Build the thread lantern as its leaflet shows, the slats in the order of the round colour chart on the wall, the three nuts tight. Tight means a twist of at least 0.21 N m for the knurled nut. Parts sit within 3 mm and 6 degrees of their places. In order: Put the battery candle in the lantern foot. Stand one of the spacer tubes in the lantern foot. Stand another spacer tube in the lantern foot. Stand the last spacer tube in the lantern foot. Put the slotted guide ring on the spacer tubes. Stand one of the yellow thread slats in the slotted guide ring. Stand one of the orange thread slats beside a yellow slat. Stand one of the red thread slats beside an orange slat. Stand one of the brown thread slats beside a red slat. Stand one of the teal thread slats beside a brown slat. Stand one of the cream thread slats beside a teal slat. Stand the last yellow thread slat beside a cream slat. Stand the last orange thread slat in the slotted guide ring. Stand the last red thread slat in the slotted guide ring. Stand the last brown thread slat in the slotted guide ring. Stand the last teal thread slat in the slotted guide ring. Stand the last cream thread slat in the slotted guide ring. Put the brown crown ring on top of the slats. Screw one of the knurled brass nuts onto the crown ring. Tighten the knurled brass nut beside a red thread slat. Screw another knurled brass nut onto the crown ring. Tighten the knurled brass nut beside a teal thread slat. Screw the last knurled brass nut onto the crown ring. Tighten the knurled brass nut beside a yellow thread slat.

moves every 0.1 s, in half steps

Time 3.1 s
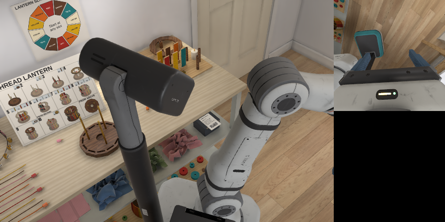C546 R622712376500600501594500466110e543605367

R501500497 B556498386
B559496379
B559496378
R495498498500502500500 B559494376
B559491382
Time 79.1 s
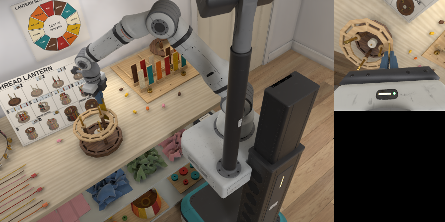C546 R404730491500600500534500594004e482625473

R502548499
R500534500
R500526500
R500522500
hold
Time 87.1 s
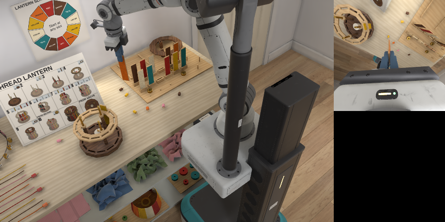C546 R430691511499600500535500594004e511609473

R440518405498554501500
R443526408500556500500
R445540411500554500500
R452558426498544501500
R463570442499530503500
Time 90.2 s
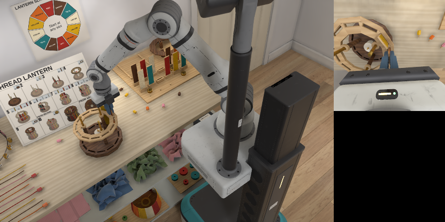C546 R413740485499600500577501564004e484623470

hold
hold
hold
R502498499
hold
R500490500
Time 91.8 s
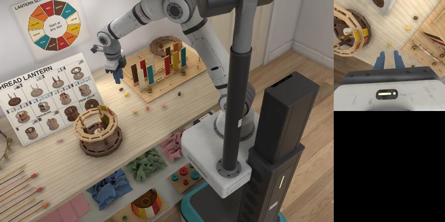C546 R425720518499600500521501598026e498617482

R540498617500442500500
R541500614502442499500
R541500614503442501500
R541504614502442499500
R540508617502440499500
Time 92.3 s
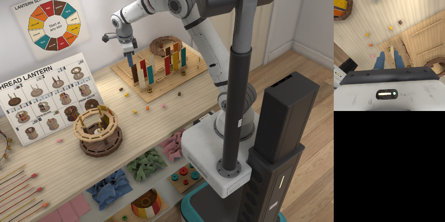C546 R435720547499600499472500596026e500620495

R540518612502444499500
R537530607501454502500
R529540582500470500500
R516542548502484499500
R506532517
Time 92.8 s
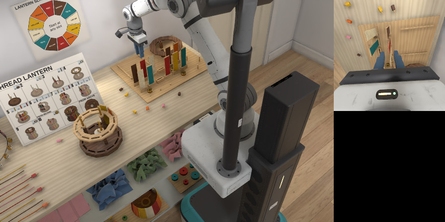C546 R443727570499600499441500581026e499628508

R504516503
hold
hold
hold
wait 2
R499510498
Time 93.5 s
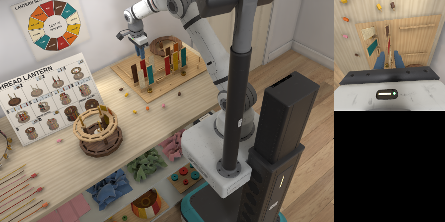C546 R443729570499600500441499581026e499629509

R499522498
R499536498
R500542500
R502540499
R502532499
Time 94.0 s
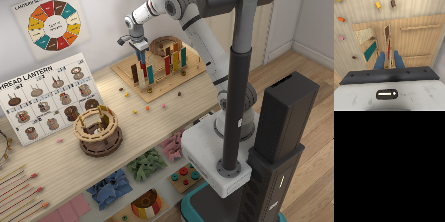C546 R443738570499600500441500581026e497632511

hold
hold
R500500500
hold
hold
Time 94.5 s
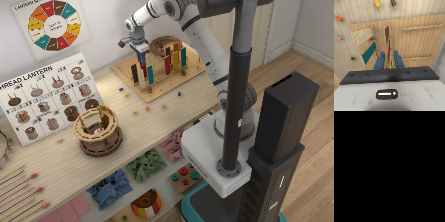C546 R443740570499600500441499581026e496632511

R500498500500500500474
hold
hold
hold
hold
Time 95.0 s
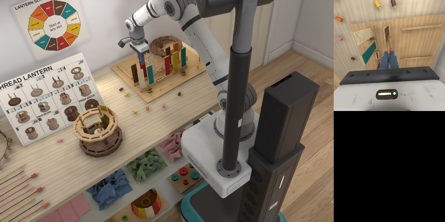C546 R443740570499600500441499581004e496632511

hold
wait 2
R500492500
R500478500
R500450500
R500420500
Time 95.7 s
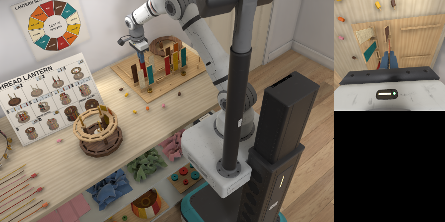C546 R443735570499600500441499581004e498631510

R500396500
R500388500
R498388492498498501500
R495392478498492501500
R489400456500484500500
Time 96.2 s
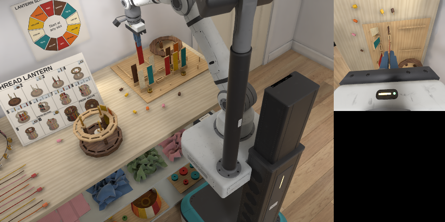C546 R442709568499600500439499579004e503623503

R481416433500474500500
R476436414499466498500
R474452401499462498500
R473466395500460500500
R471476391500462500500
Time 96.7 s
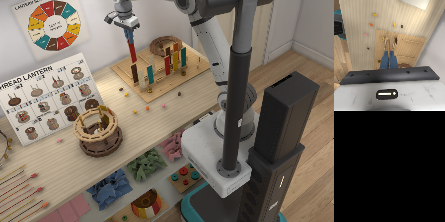C546 R437693547499600500419499559004e507615489

R471484391500464500500
R468490390500464500500
R470494389498466501500
R470498389498466501500
R471502391499466498500
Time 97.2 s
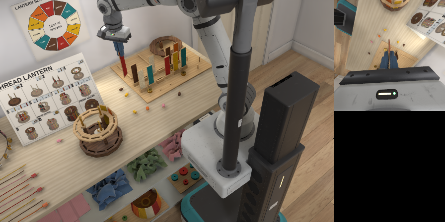C546 R429691520499600500405499532004e510610477

R470504389500466500500
R470508389500466500500
R473514390498464501500
R472524393498464501500
R471532396498464501500
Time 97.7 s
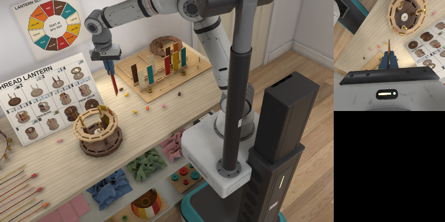C546 R422694492499600500400499502004e509609468

R474546406500468500500
R479564421499474498500
R486570447497484499500
R492556472498494501500
R498534492
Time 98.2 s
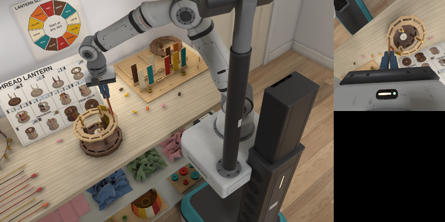C546 R417708475500600500401500483004e502612464

R501514497
hold
R500500500
hold
hold
R500506500
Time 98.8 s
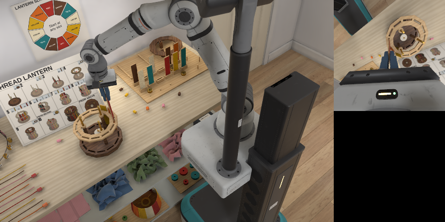C546 R417710475499600500401499483004e501612464

R500514500
R500520500
R500524500
R500536500
R500550500
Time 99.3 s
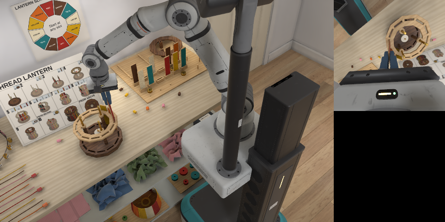C546 R417717475499600500401499483004e499613464

R500568500
R502580499
R500578500
R500566500500498500500
R500548500
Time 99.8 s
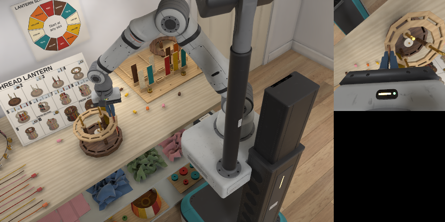C546 R417735475500600500401500483004e491618465

R502534499
R502526499
R500520500
R500512500
hold
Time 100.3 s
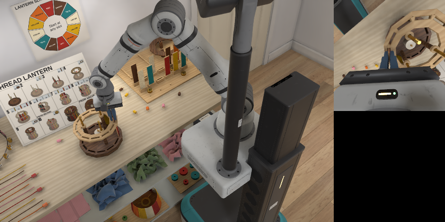C546 R417740475499600500402499483004e487620466

hold
R500504500500500500522
hold
hold
hold
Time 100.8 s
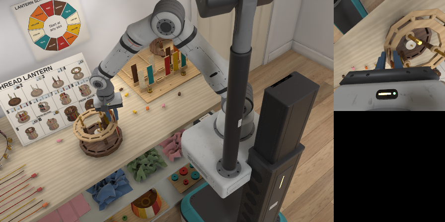C546 R417740475499600500402499483024e487620466

hold
hold
R500490500
R501474502
R504452516500506500500
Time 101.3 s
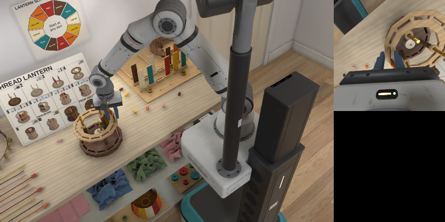C546 R418737475499600500401499483026e488620466

R506430537500516500500
R510424567500528500500
R515434589500540500500
R518454605499548498500
R519470612499550498500
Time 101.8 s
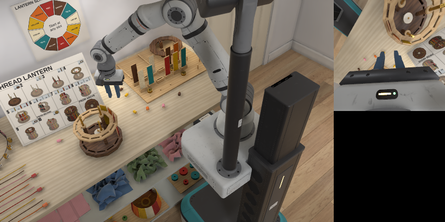C546 R421722495499600499401499513026e497615471

R519482616500548500500
R519488616500544500500
R520494618502542499500
R520498618502542499500
R520500618502540499500
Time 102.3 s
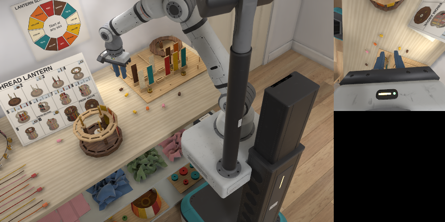C546 R426719524499600499413500549026e498617483

R519502616500540500500
R519504616500542500500
R519508616502542499500
R520518613502538499500
R519530607502532499500
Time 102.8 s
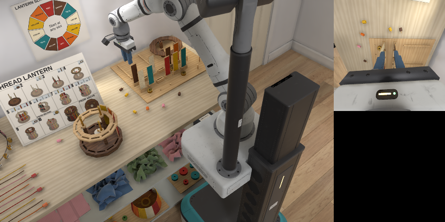C546 R431722553500600499435500576026e496624498

R514540583501522502500
R507540548
R502530517503504501500
R502514504
R500504500
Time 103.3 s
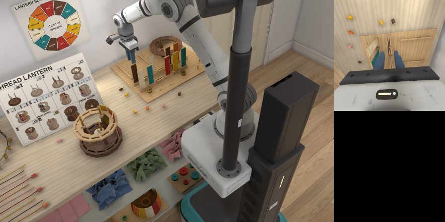C546 R432729562499600500441499581026e494630505

hold
hold
R501510497
R501524497
R501538497
R500542500
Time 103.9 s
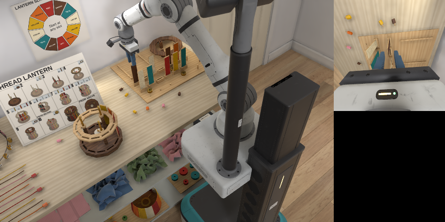C546 R432733562499600500441499581026e493631506

R502538499
R500530500
R500518500
R500506500
hold
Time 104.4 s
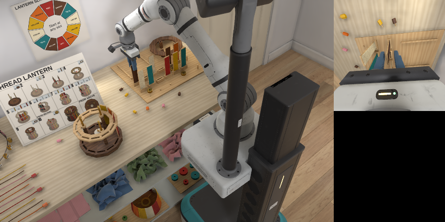C546 R432740562499600500441499581026e491634508

hold
hold
R500500500500500500474
hold
hold
hold
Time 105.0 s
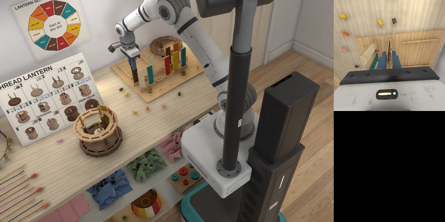C546 R432740562499600500441499581010e491634508

hold
hold
R500490500
R500474500
R500448500
